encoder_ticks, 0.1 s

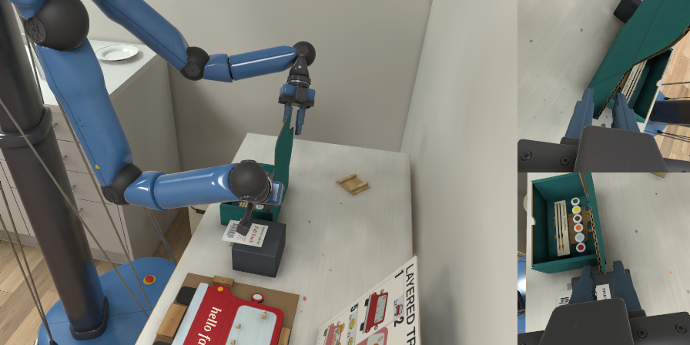R joints 31 6 108 45 -110 -80, 471 -275 161, 30 60 -74, 91 -41 3, 24. L joints -8 38 63 40 -108 -71, 592 2 183, -25 -59 -77, -97 8 25, 26. Torso joints 728. Base. Camera 308 -1108 853, 13 80 -59, 99 -17 0
2399,2111,3276,2565,794,1140,24,1954,2484,2763,2509,823,1241,26,728,0,0,2048

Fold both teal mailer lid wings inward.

2391,2113,3265,2563,793,1152,0,1948,2490,2744,2505,824,1246,26,728,0,0,2048
